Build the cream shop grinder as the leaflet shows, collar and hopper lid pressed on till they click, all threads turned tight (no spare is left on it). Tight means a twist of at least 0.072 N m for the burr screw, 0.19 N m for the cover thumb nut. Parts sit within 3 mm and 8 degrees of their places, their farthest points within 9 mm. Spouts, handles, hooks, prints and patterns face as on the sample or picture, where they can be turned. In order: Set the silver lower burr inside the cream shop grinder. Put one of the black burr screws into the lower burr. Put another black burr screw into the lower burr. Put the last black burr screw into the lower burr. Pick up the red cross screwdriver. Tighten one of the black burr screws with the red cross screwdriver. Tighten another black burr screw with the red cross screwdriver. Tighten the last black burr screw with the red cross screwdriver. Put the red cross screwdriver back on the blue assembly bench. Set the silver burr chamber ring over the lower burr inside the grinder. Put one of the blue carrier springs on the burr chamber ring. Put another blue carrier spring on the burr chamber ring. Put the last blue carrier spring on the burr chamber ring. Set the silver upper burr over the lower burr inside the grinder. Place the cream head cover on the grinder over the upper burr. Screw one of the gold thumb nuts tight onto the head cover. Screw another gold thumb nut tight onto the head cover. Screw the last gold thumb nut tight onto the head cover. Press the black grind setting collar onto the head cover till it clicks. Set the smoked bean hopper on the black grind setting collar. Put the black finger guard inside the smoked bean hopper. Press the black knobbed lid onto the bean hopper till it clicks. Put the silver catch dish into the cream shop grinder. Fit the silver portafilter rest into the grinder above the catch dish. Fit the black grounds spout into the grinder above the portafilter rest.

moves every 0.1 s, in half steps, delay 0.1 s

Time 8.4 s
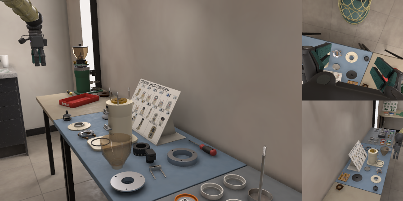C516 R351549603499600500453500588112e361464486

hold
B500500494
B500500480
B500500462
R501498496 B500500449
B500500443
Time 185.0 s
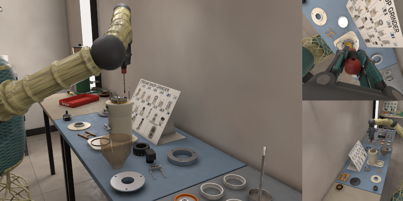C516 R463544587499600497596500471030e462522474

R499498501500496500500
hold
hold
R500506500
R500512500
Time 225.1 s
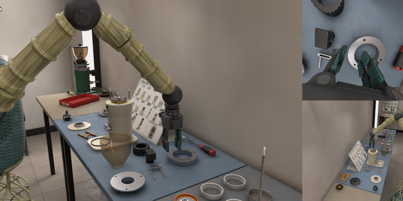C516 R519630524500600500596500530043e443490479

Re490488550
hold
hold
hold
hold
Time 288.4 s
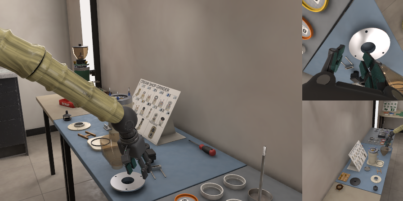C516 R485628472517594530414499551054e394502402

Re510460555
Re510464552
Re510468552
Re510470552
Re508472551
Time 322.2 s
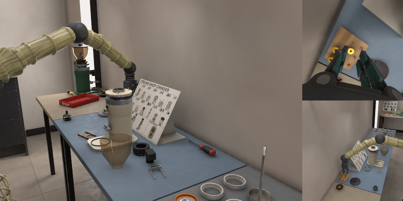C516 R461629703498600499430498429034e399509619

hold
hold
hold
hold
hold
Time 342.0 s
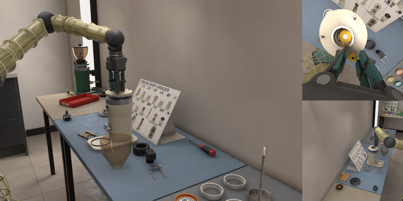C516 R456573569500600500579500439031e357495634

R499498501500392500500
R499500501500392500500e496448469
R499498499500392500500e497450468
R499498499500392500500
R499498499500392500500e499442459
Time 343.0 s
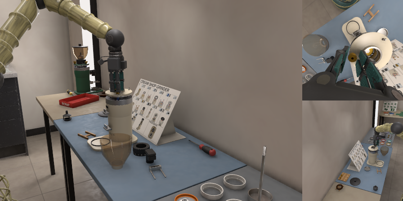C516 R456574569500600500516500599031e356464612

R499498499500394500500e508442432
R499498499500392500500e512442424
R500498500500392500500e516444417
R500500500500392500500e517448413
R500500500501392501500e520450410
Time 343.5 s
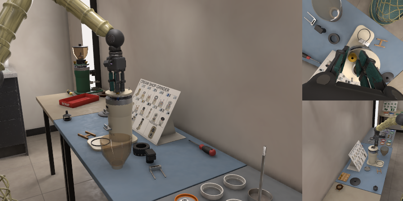C516 R456573569500600500430500571031e360447592

R497498500501394501500
R500498500501394499500e524460403
R500498500501394499500
R499500501500394500500e528472401
R500500500500394500500
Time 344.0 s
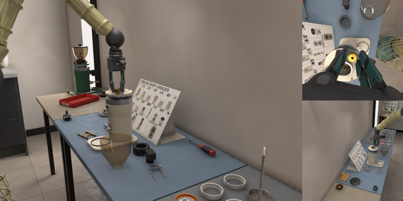C516 R456573569500600500406500466031e366435565

R500498500500392500500e532484402
R499498499500392500500
R499500501500396500500e534498404
R499500501500404500500
R500498500500424500500e526504429
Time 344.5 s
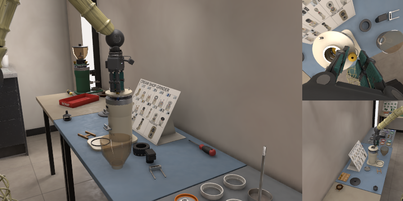C516 R456573569500600500481500402031e375432538

R499498499501448501500
R497500500500474500500
R499500501500492500500
hold
hold
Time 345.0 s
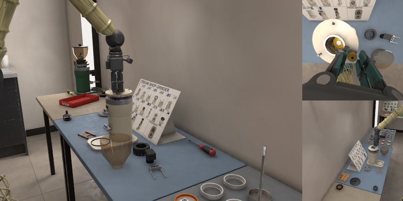C516 R456573569499600500524500403031e380433526

hold
hold
hold
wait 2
R499500499500500500469
hold
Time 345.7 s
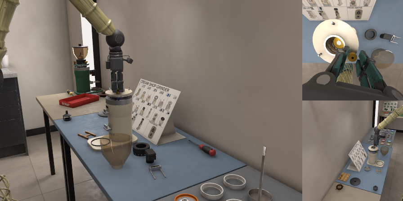C516 R456573569499600500524500403031e380433526

hold
hold
R499498499500504500500
R499498499500526500500
R499498499500552500500e479494556
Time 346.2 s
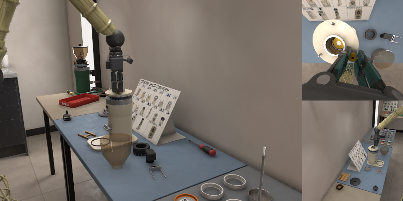C516 R456573569499600500520500402021e380433526

R499498499499580499500
R497498500497602500500
R499498499497610500500e463506607
R499498499497612500500e460512615
R499498499497612500500
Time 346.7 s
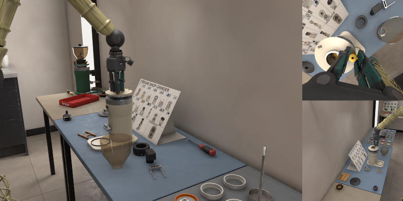C516 R456574569499600501438500421021e372432546

R499498499497612500500e465524616
R499498499497612500500
R499498499497614500500e467540619
R499498499497612500500
R499498499496610502500e476552610
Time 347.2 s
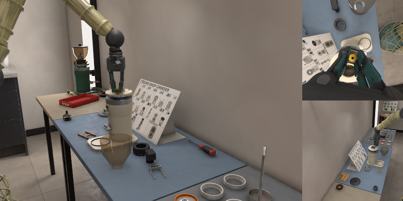C516 R456574569500600502401500516021e364439575

R499498499499612501500e478560607
R497498500497612500500
R497500500497612500500e483566593
R497500500499610501500
R497500500499612501500e490568580
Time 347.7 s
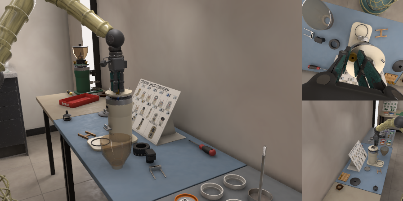C516 R456574569500600501456499590021e358454601

R499500499497612500500
R497500500497610500500e495568565
R497500500500610500500e496568558
R497500500499612501500
R497500500499610501500e501564547
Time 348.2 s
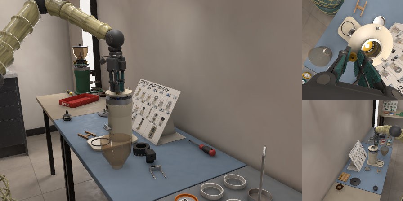C516 R456574569500600501566499575021e356471619

R497500500499610501500
R499500501499608501500e502560540
R499500501499606501500
R499500501499604501500e503556532
R497500500499604501500
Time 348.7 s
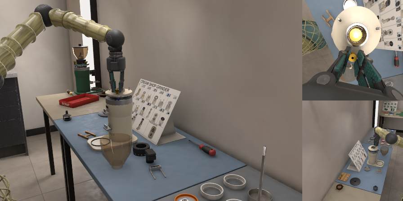C516 R456574569500600501598500481021e356487630

R497500500499606501500e504552525
R499500499500606500500
R499500501499606499500e505550521
R499500501499606501500e507552522
R499500501499604501500
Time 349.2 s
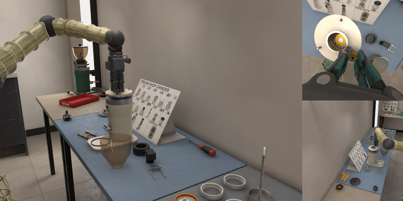C516 R456574569500600501545501411021e358501636

R499500499499596499500e505540513
R499500499499578499500
R497500500500550500500e502522507
R497500500500522500500
hold
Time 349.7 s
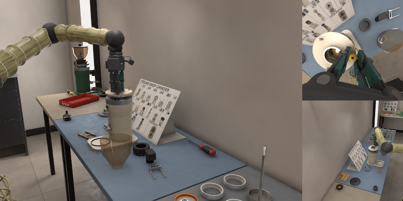C516 R456574569500600501467501405021e359510639

hold
R500500500500498500510
R500500500500496500500
R500500500500482500500
R500498500500464500500
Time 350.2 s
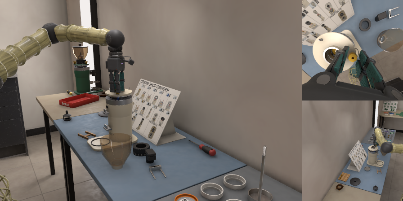C516 R456574569500600501469501405031e359511640

R499498499500438500500e497480494
R497498500500414500500
R500500500500402500500e496462486
R500498500500396500500
R499498499499398499500e494460483
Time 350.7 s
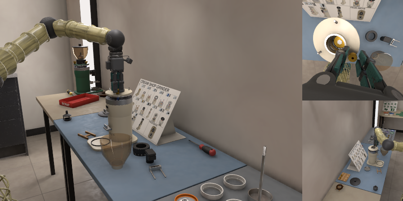C516 R456574569500600501532501405031e358503637

R497498500500398500500
R499500501500398500500e495454479
R500498500500396500500e495456479
R500498500500396500500e496454475
R499498501500392500500e494446471
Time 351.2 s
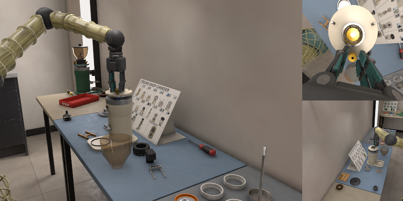C516 R456574569500600500599500484031e357491632

R497498500500392500500e497446468
R499498499500392500500e497444465
R500500500500392500500e498444460
R500500500500394500500e501442457
R500498500500392500500e501440452
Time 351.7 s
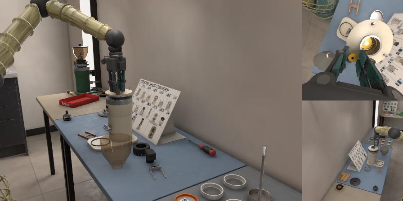C516 R456574569500600500572500570031e356475622

R497498500500392500500e502440448
R497498500500392500500e503440443
R500498500500394500500e506440437
R500498500500392500500e509440430
R500498500500392500500e511440426
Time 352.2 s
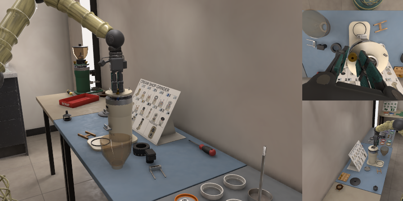C516 R456574569500600500467500594031e357459607

R500498500500392500500e515442421
R499498499500394500500e516446417
R500500500500394500500e518450411
R500500500500392500500e521452406
R500498500500392500500e522458404
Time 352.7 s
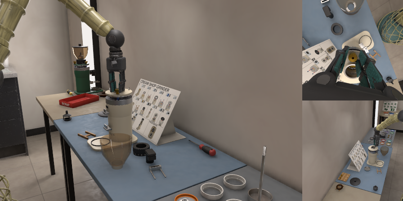C516 R456574569500600500402500519031e362443584

R500498500500392500500e525462401
R500498500500392500500e528468401
R500498500500392500500
R499500501500394500500e531482401
R499500501500394500500e531488404
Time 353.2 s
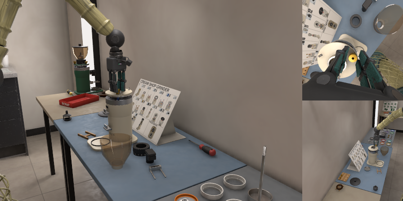C516 R456574569500600500434500425031e369434557

R500500500500396500500e532494402
R499498499500402500500e534498406
R499498499500420500500
R499500501500446500500e519502450
R499500501500472500500
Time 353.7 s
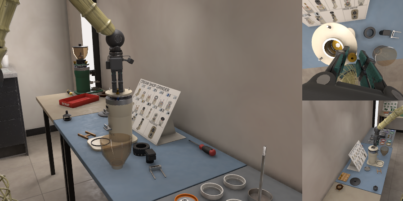C516 R456574569500600500512500401031e378432532

R499498501500490500500
hold
hold
R499500501
R497500500
hold
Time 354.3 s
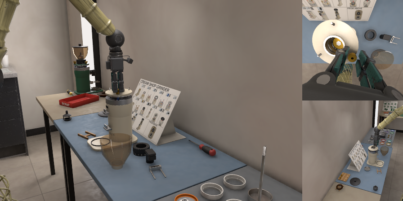C516 R456574569500600500525500403031e379433528

R497500500501500501469
hold
hold
hold
hold
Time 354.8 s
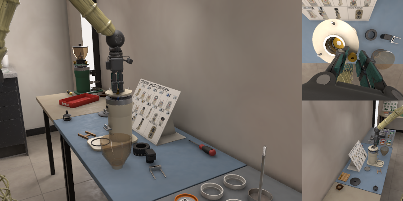C516 R456574569499600501525501403031e379433527

hold
hold
hold
R500498500500504500500
R500498500500526500500e487496532
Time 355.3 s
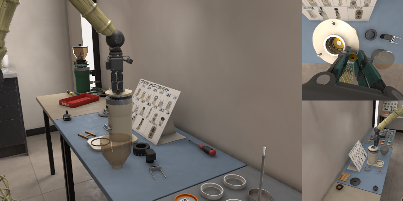C516 R456574569499600501524501403021e379433528

R499498499500552500500
R499498501497580500500
R497498500497600500500e464502599
R497498500497610500500e460508612
R499498499497610500500e463514615
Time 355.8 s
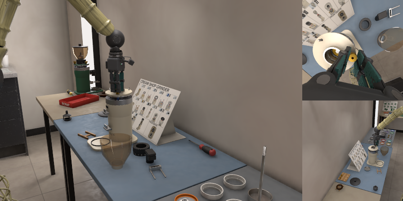C516 R456574569499600501457501410021e374432543

R499498499497612500500
R499498499497612500500e466528615
R499498499497610500500
R497498500497610500500e469544615
R497498500497610500500
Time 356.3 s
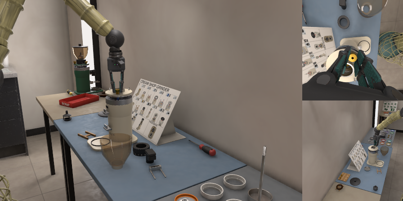C516 R456574569500600501401500485021e365438571

R497498500497612500500e477556609
R497498500499610501500
R497498500499610501500e483564596
R497500500497610500500
R497500500497610500500e488568581
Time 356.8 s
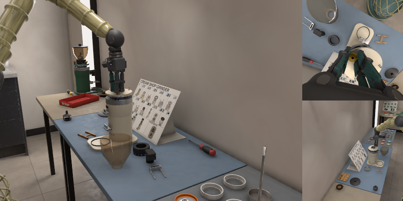C516 R456574569500600501448499585021e358452599

R497500500499610501500
R497500500499612501500e493568567
R497500500499612501500
R497500500499610501500e498566555
R497500500499608501500
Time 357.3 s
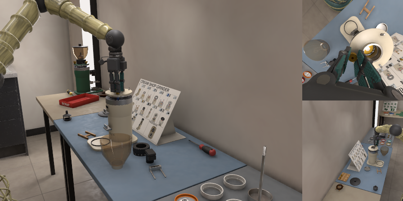C516 R456574569500600501549499587021e356469617

R499500501497606500500e499562545
R497500500499606501500e501560541
R499500501499606501500
R497500500499606501500e504554531
R497500500500606500500e504556531
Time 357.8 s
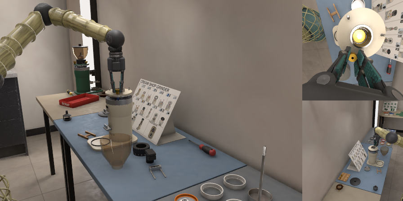C516 R456574569500600500600500503021e356486629

R499500501500604500500
R499500501500606500500e505548521
R499500501500606500500e507554522
R499500501500606500500
R497500500500604500500e505540515
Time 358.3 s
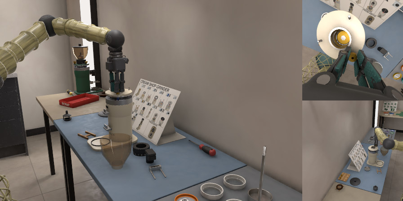C516 R456574569500600501563501422021e358500636

R497500500500602500500e506542514
R499500501499596501500e508540512
R497500500499578501500
R497500500500556500500e505524507
R497500500500528500500
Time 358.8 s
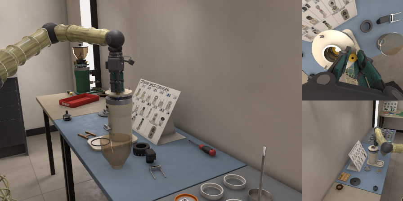C516 R456574569500600501473501404021e359510640

hold
hold
R499500501500498500510
R499500501500496500500
R499500499500482500500
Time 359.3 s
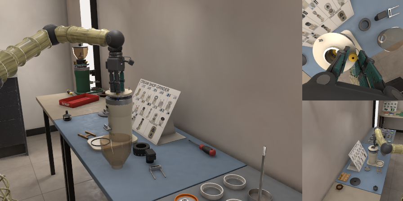C516 R456574569500600501466501406031e359513640

R500498497500464500500
R500498497500438500500e498472490
R499500499500414500500e497468489
R500500500500402500500e495464487
R499498499500398500500e495458485
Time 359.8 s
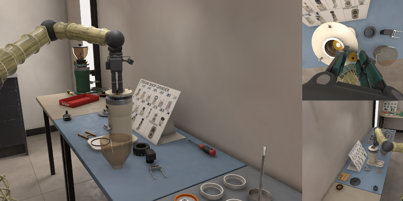C516 R456574569500600501521501402031e358507638

R499498499500398500500e494454483
R499498501500398500500e495456482
R499498501500396500500e495458482
R500498500500396500500
R499498499500398500500e496452475
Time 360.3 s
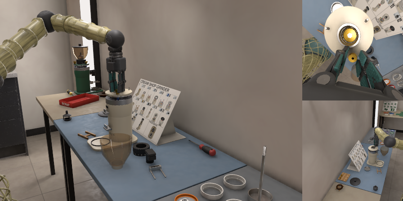C516 R456574569500600501593500464031e357495634

R499498499500394500500
R500500500500392500500e496450472
R500498500500392500500
R499498501500392500500e497446465
R499498499500394500500e498446463
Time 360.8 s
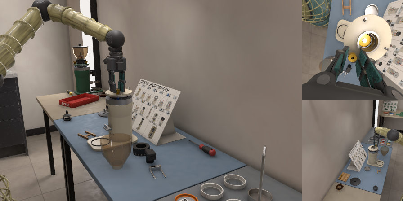C516 R456574569500600500580500561031e356480625

R499500499500392500500e501444457
R500498500501392499500
R500498500501392499500e500440446
R499498499500394500500
R499498501499392499500e506442437
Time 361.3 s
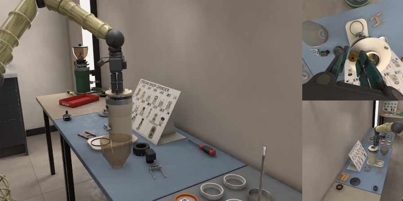C516 R456574569500600501489499599031e357464612

R500498500500392500500
R499498499500392500500e512442424
R501498499500394500500
R500498500500394500500e517448416
R500498500501394499500
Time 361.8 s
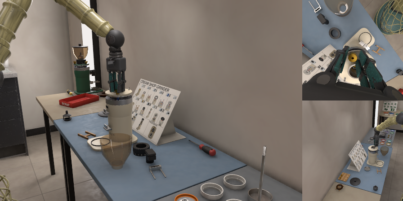C516 R456574569500600500409500541031e360448592

R500500500501392499500e520454407
R500500500500392500500
R499500501499396499500
R499498501500402500500e524472408
R499498501500420500500
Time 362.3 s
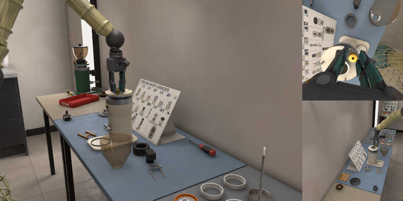C516 R456574569500600500418500443031e366436566

R500500500500446500500
R500500500500472500500
R499498501
hold
hold
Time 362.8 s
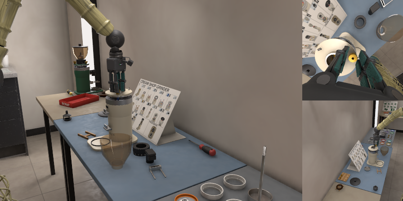C516 R456574569500600500442500418031e370433554

R499500499500500500500
R499500499
Re497500506
R497498500500500500469
hold
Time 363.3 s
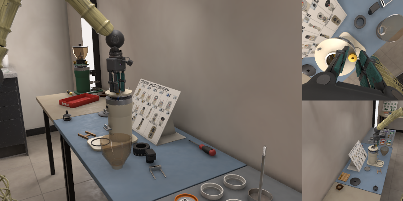C516 R456574569500600500442500418031e370433554

hold
hold
R499500501500504500500
R499500501500526500500
R499500501500554500500e484510553
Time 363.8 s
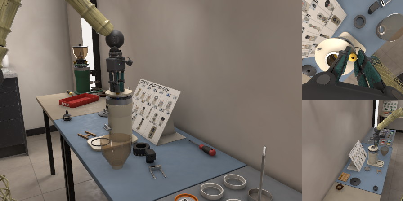C516 R456574569500600500439500421021e370433554

R497500500500582500500
R497500500500604500500e471530601
R497500500499612501500
R497500500497614500500e473548613
R497500500497614500500e474554612
